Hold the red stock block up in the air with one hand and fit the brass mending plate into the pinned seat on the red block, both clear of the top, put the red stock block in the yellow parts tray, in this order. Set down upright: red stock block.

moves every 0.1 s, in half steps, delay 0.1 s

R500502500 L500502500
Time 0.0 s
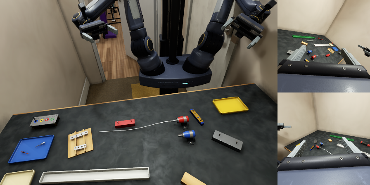C541 R460560412563507423423498436110e480525501 L588566396429507430434459563110e629538512

B500498502
B499491507
B497481514
B496471522
B495462529
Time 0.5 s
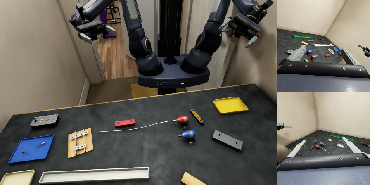C541 R456560410566507425425498434110e472525500 L585566399431507428432459561110e621538516

B494455534
B493448540
B493442545
B493436549
B493430553
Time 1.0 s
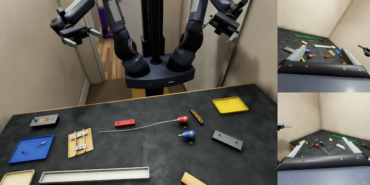C541 R441560401577507436436498423110e443525492 L570566410443507418424459550110e588538530

B492430553
B492427555
B492427556
B493429554
B493433551
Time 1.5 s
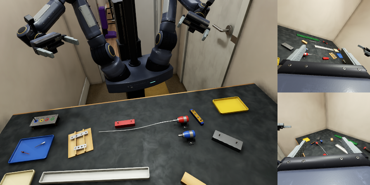C541 R422560386588507452452498412110e407525476 L547566420460507409415459534110e542538541

B493436549
B493442545
B493448540
B494455535
B495464528
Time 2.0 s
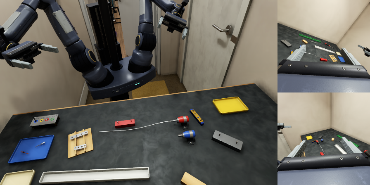C541 R410560372594507466466498406110e382525458 L528566424475507404411459520110e504538544

B496472522
B498482513
B499491506
hold
hold
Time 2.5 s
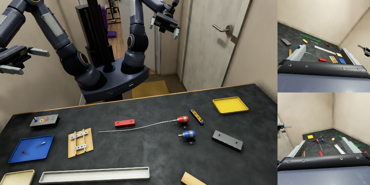C541 R407560367595507471471498404110e375525452 L523566425479507402410459516110e493538543

hold
hold
R507512499500498504460 L505510491505498498460
R520524497500496509460 L511520479511496497460
R537540495503494515460 L519536460517494493460
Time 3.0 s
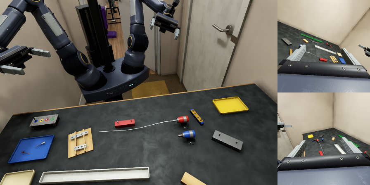C541 R409562367595510472472497404110e375525452 L524567423480511403410459514110e494537542

R548556494504490522500 L527550446525492491500
R558566493504488527460 L532558436531492489460
R562572490503488529460 L535562430533490488460
R561574492503488529460 L535562430534488487465
R561574492504488531473 L536562433534488487500
